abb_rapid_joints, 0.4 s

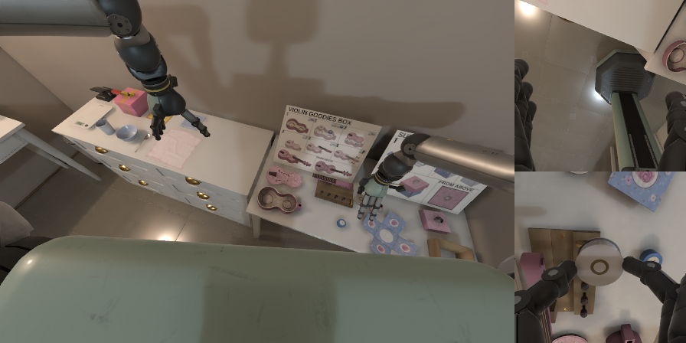R joints 74 66 -105 94 -67 -5 -55, 426 -431 101, -10 0 -99, -99 12 10, 42, tips 0 -31 145, 23 89 140, 0 29 146, -23 89 140. L joints 130 44 -126 112 -74 23 -117, 494 262 394, 0 0 -100, 0 -100 0, 126, tips 0 76 145, 23 -74 147, 0 -74 147, -23 -74 147. Torso joints 867. Base. Camera 122 2 798, 51 3 -86, 6 -100 0
T_ROB_R: MoveAbsJ [74.4,65.5,-104.7,93.9,-66.6,-5.4,-55.4], vmax, fine, tool0;
T_ROB_R: g_MoveTo 42.5;
T_ROB_R: Set_thumb [0.0,-31.5,144.8];
T_ROB_R: Set_index [23.0,88.8,140.2];
T_ROB_R: Set_middle [0.0,28.7,146.2];
T_ROB_R: Set_ring [-23.0,88.8,140.1];
T_ROB_L: MoveAbsJ [130.1,44.3,-126.1,112.4,-73.8,23.1,-117.5], vmax, fine, tool0;
T_ROB_L: g_MoveTo 126.1;
T_ROB_L: Set_thumb [0.0,75.7,144.9];
T_ROB_L: Set_index [23.0,-74.0,146.6];
T_ROB_L: Set_middle [0.0,-74.0,146.6];
T_ROB_L: Set_ring [-23.0,-74.0,146.6];
Set_torso [867.2];
Set_base [0.0,0.0,0.0];

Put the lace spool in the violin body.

T_ROB_R: MoveAbsJ [75.7,54.5,-105.6,101.9,-68.1,-8.6,-34.7], vmax, fine, tool0;
T_ROB_R: g_MoveTo 27.7;
T_ROB_R: Set_thumb [0.0,-22.2,142.9];
T_ROB_R: Set_index [23.0,89.1,140.3];
T_ROB_R: Set_middle [0.0,15.9,143.2];
T_ROB_R: Set_ring [-23.0,89.1,140.3];
T_ROB_L: MoveAbsJ [130.2,44.3,-126.1,112.5,-73.8,23.1,-117.5], vmax, fine, tool0;
